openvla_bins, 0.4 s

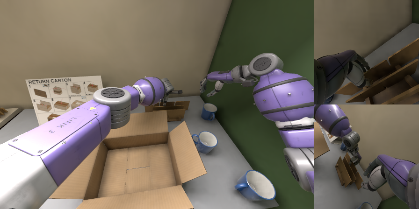R 242 -60 521, -14 63 76, -66 -63 41, 20, tips 15 30 124, 21 64 126, 4 65 125, -13 66 122. L 47 -8 724, 0 75 66, 8 65 -75, 30, tips 15 -25 125, 24 -69 125, 6 -69 126, -10 -40 66. Base. Head 7 41. Camera 1337, 0 -75 -66

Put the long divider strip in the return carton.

128 128 128 128 128 128 52 128 128 128 128 128 128 128 128 128 128 128 128 128 128 128 128 128 128 51 128 123 128 128 132 128 128 133 128 128 128 128 128 128 128 128 128
